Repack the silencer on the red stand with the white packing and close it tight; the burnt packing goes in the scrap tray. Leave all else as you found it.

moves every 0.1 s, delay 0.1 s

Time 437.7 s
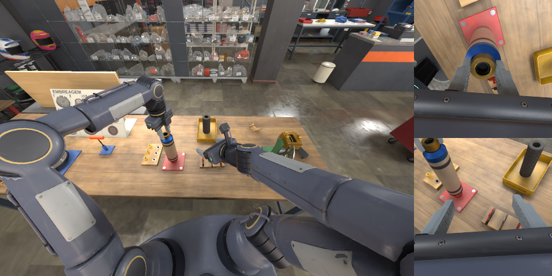C549 R500614341451557566580500559086e552532244 L452618358500600500543500590035e417550288 E488549

hold
hold
hold
hold
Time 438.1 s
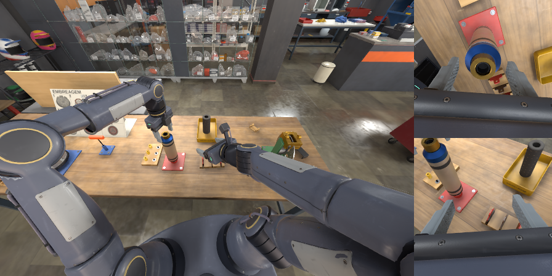C549 R500614341451557566580500559086e552532244 L452618358500600500545500590070e417550288 E488549

hold
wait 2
L500490498
L500477498
L496470498503498500500
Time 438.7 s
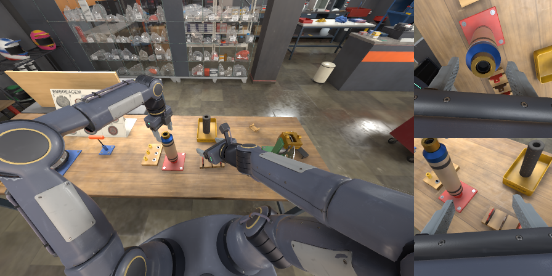C549 R500614341451557566580500559086e552532244 L452613358500600500545500589070e417549287 E488549

L491471498505496500500
L484477496508493501500
L479486495511491501500
L475491494513489501500
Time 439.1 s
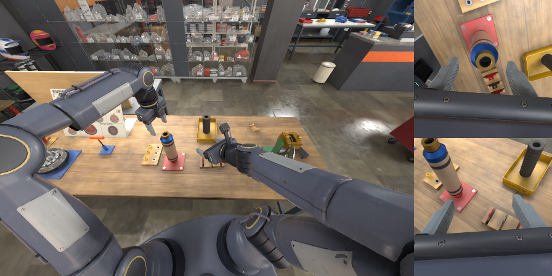C549 R500614341451557566580500559086e552532244 L447604357499600509538492592070e416546282 E488549

L474492494514488501500
L474492494514489501500
L474492495514489501500
L474492495513489501500
